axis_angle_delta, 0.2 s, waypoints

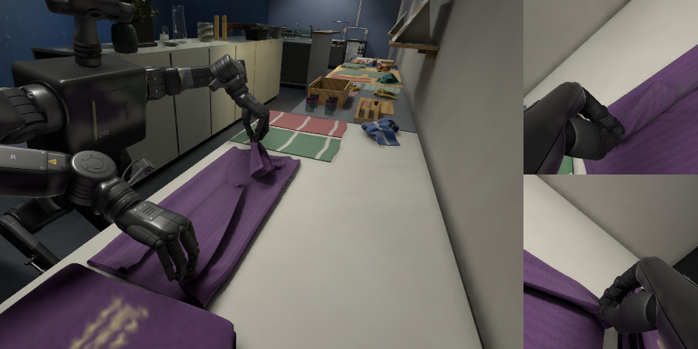R 530 -290 859, 38 -1 -93, 93 0 38, 0, tips 17 39 125, 22 53 126, 8 50 126, -13 47 122, -27 49 109. L 464 194 921, 4 0 -100, -100 0 -4, 0, tips 13 -39 124, 22 -49 125, 5 -49 125, -12 -47 122, -28 -49 109. Base. Camera 769 -609 1249, -29 84 -47, 94 35 5

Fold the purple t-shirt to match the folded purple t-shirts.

right position: -0.8 0.0 -0.6; rotation: 0.42 -0.89 0.15 0.4; thumb: 0.2 3.6 -1.9; index: -0.2 -2.0 -0.9; middle: -0.4 -1.2 -0.7; ring: 0.0 0.1 0.0; little: 0.0 0.0 0.0
left position: -1.9 0.1 -1.8; rotation: 0.40 0.92 -0.05 0.8; thumb: 0.6 -3.5 -1.8; index: -0.3 2.0 -1.0; middle: 0.0 0.9 -0.4; ring: 0.0 0.0 0.0
base: 0.0 0.0 0.0
